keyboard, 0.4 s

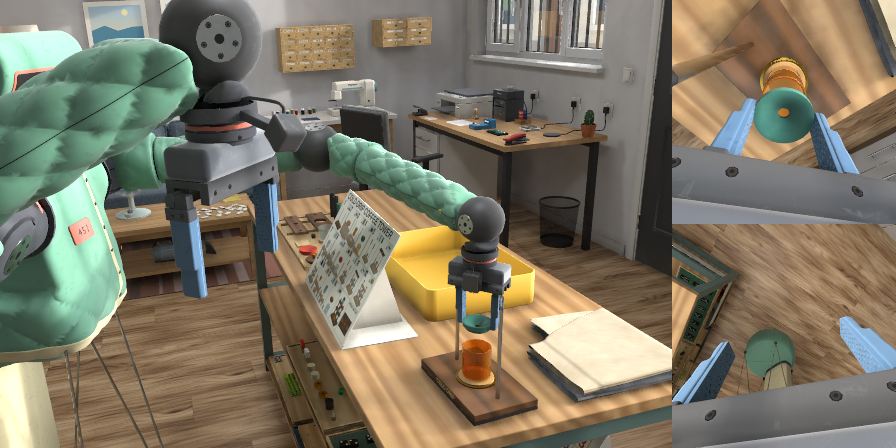R -110 223 564, 0 100 0, -45 0 -89, 110. L 254 585 1108, 0 100 0, 83 0 -56, 57. Base. Camera 742, -1 32 95, 100 5 0

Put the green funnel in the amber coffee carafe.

L> f22 s2 x10
